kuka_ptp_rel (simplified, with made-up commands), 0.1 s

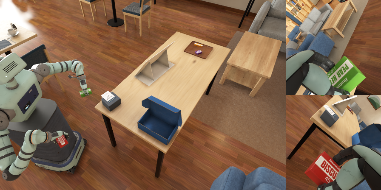R joints 38 47 1 130 113 -122 45, 434 -204 155, 0 0 -100, 64 77 0, 46, tips 13 7 105, 18 66 105, 4 66 105. L joints 37 61 -6 132 109 -102 39, 427 206 155, 0 0 -100, -64 76 0, 43, tips 13 -5 104, 18 -60 105, 3 -61 105. Torso joints 177. Base. Camera 1046 -616 1195, -12 64 -76, 98 18 -1

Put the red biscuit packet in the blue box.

R: PTP_REL {A1 -0.10, A2 -0.03, A3 0.13, A4 -0.08, A5 0.02, A6 0.01, A7 -0.16}
R: GRIP(31.9)
L: PTP_REL {A1 0.18, A2 -0.03, A3 -0.18, A4 -0.02, A5 -0.05, A6 -0.04, A7 0.13}
L: GRIP(28.5)
SET_base({forward 16.5, left -26.1, turn_left 2.06})
